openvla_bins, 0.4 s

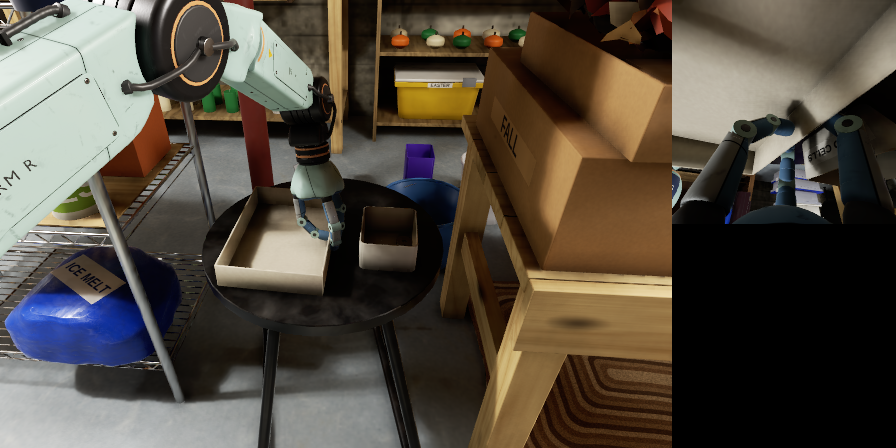R -21 27 800, 12 92 37, 99 -7 -14, 25, tips 0 5 135, 21 19 147, -21 19 147. Camera 1051, -1 -82 -58

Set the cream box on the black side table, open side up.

128 128 128 128 128 128 35 128 111 138 128 128 128 128 128 128
